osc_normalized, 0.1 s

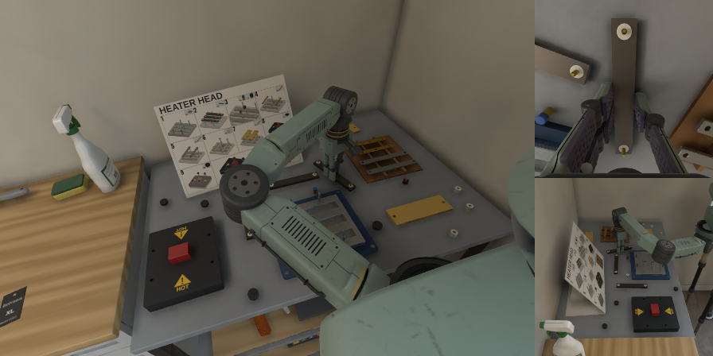R 715 -95 873, 0 -1 -100, 33 -94 0, 24. Base. Camera 160 205 1459, 71 -10 -69, -25 -96 -11

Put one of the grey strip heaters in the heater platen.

[-0.053, -0.005, 0.068, 0.000, 0.000, 0.084, 0.73, 0.000, 0.000, 0.000]
